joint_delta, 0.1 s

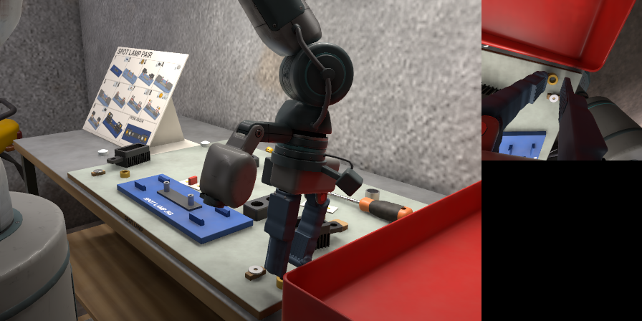R joints 43 31 116 -11 43 -120, 334 -325 52, -21 1 -98, -98 6 21, 25. Torso joints 133. Base. Camera -63 -675 362, 65 70 -30, 73 -68 0

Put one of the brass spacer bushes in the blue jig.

R500503501497495504500 B500500500
